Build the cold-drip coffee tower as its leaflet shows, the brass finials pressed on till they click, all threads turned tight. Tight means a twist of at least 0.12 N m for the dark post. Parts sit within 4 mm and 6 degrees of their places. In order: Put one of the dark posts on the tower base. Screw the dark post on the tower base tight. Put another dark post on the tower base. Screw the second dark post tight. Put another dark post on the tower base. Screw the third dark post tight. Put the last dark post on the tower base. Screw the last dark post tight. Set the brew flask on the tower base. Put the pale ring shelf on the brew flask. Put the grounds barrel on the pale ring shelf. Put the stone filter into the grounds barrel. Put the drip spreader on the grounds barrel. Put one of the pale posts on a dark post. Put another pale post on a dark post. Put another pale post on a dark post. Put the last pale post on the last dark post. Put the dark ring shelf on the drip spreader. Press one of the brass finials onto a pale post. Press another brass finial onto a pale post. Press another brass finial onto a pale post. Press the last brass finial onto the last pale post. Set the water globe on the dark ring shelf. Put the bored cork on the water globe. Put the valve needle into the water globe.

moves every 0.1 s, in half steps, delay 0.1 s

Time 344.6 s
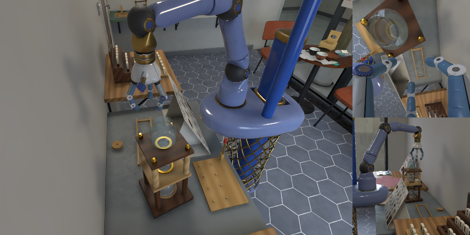C540 R475602392500600501412500547067t500459646i536521646m464521647e540535439

R439586561500476500500
R440594551500478500500
R439598547500478500500
R439600545500480502500
R439600545500482502500
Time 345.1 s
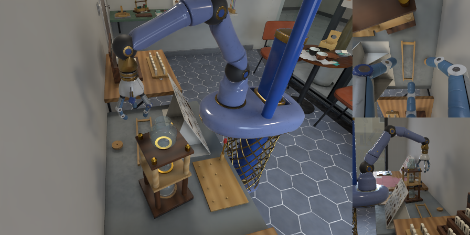C540 R459628406501600501404501528068t500458646i536521646m464521647e528542440

R439598545500482502500
R437598547500484502500
R437596547500486502500
R437596547500486502500
R435596547500486500500
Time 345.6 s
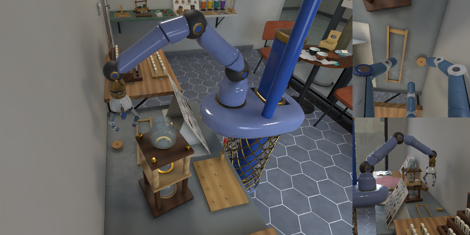C540 R442654419501600501401501514068t500458646i536521646m464521647e511556441

R437596547498486500500
R437598545498486502500
R441600543500488502500
R452604534500490502500
R468604523500492502500
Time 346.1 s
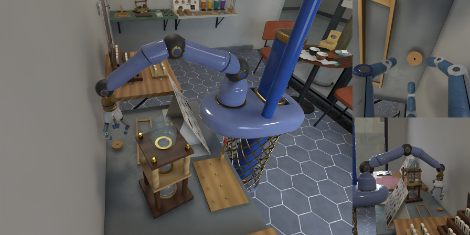C540 R427680431502600501400502502068t500458646i536521646m464521647e496579446

R483586511
R492562503
R498532498
R500510498
hold
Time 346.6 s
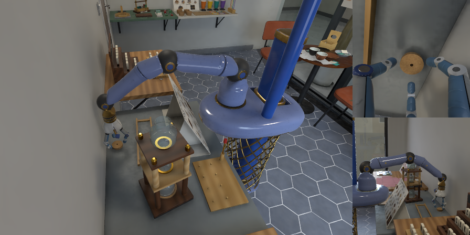C540 R424694433501600501400501500068t500458646i536521646m464521647e492590447

hold
R502514496498500502500
R502526494496500504500
R502530496
R500522498t500502500i498499500m502499500
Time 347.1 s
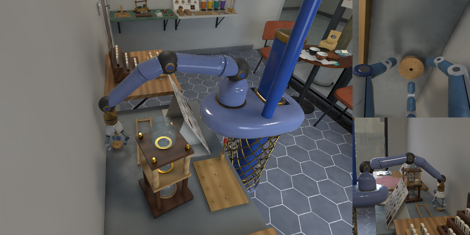C540 R425699432499600499400499500068t500458646i536521646m464521647e492592446

R500514500t500504500i496497500m504497500
hold
Rt500504500i496498500m504497500
Rt500504500i496498500m505498500
Rt500504500i496498500m505498500
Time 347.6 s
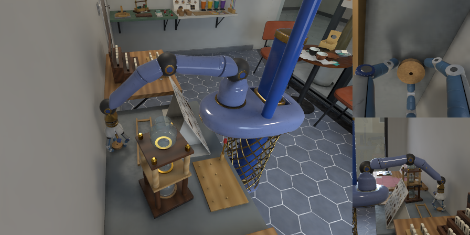C540 R425701432499600499400499500057t500464646i532518646m469518647e491593446

Rt500504500i496498500m505498500
Rt500504500i496498500m504497500
Rt500499500i496498500m500499500
Rt500504499i495497498m506496498
Rt500509497i489493496m513493495
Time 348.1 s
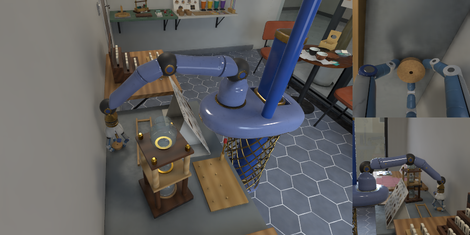C540 R425700432499600499400499500051t500465646i528517647m472516647e491593446

Rt500515496i485491494m518490493
R500494500
R502474500m515491494
R504450496t500513496i485491494m515490494
R517424483498500502500
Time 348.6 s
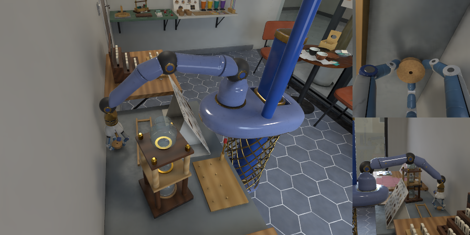C540 R425695431499600499400499500047t500467646i527516646m474516646e492589446

R530408470496500502500
R541402457494500502500
R548404452494500504500
R552402450494500504500
R554400450
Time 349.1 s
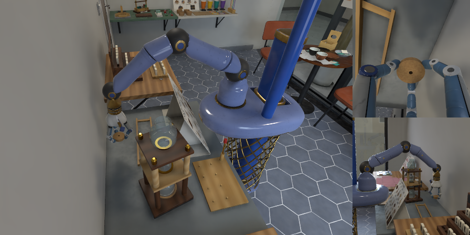C540 R435670420494600495400494500047t500467646i527516646m474516646e504564444

R554400452496500500500
R555402454496500500500i486490495m514489494
R555400454
R555400454498500500500
R555400454
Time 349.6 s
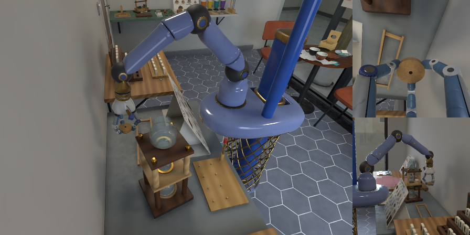C540 R450644408492599492400492501047t500467646i527516646m474515646e521546443

R557400456498500500500
R555398456498500500500
R555400456498500500500
R557402454496500500500
R558404451
